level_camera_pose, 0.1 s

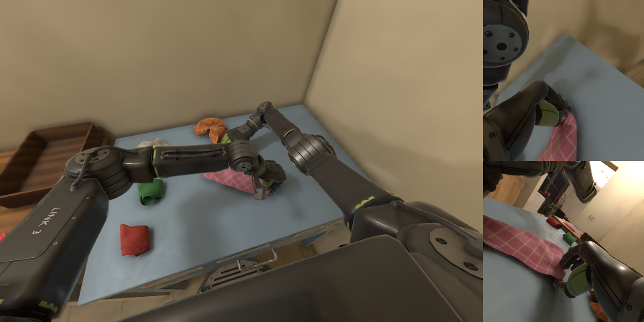R -37 528 435, -37 88 -29, -69 -47 -54, 33, tips 15 23 124, 21 71 125, 4 71 126, -13 72 121, -27 74 109. L 101 520 280, -1 100 0, -96 -1 -26, 0, tips 13 -43 124, 22 -51 126, 4 -50 126, -13 -47 122, -28 -48 109. Base. Head -15 52. Camera 1374, 0 79 61, 100 0 0
R491632359463588471431453446033t500500500i500500500m500500500r500500500l500500500 L525630320499600500404499474000t500500500i500500500m500500500r500500500l500500500 B500500500 E500500

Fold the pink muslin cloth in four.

R490632359462588471431452446033t501500499m500501499 Lt509459474i495528484m500515491
